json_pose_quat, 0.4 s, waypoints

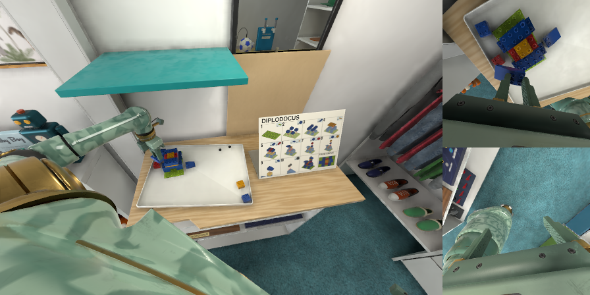R 247 -329 -4, 0 0 -100, 0 -100 0, 110. L 331 511 130, 1 -1 -100, -7 -100 0, 24. Base. Head 31 47. Camera 111 41 646, 58 35 -73, 51 -86 0
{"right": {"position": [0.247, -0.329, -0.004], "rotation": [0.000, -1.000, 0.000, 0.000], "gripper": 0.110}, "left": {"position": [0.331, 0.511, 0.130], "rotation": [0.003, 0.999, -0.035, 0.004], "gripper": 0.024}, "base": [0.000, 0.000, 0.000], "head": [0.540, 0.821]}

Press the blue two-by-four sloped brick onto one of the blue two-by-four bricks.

{"right": {"position": [0.246, -0.329, -0.004]}, "left": {"position": [0.385, 0.522, 0.132], "rotation": [0.001, 0.961, -0.277, 0.007], "gripper": 0.000}, "head": [0.538, 0.821]}
